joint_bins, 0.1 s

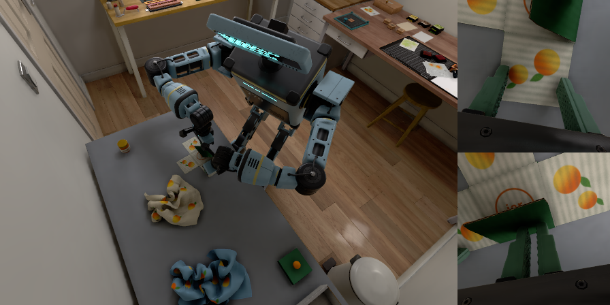R joints 120 33 -93 118 -94 87 -75, 428 -104 38, 0 0 -100, -34 -94 0, 9. L joints 113 23 -90 97 93 -69 -36, 478 -8 16, -11 -36 -93, -95 31 0, 55. Torso joints 327. Base. Camera 861 331 930, -45 -31 -84, -62 79 5

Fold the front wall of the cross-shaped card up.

128 128 125 126 127 125 127 22 128 128 128 128 128 128 128 130 127 128 128 128
